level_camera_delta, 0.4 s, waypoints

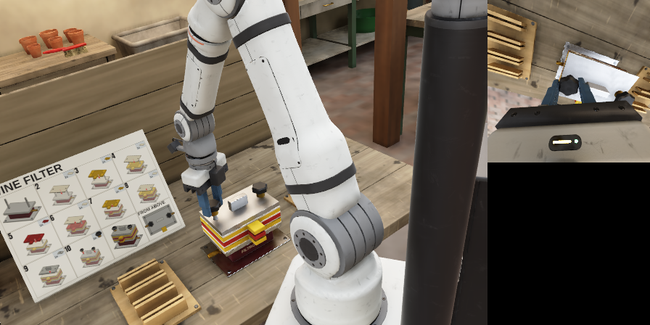R -159 608 825, 0 100 0, 53 0 85, 37. Base. Camera 771, -7 52 85, 99 14 0

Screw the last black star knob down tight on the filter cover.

R501510500500499499492 B500500500
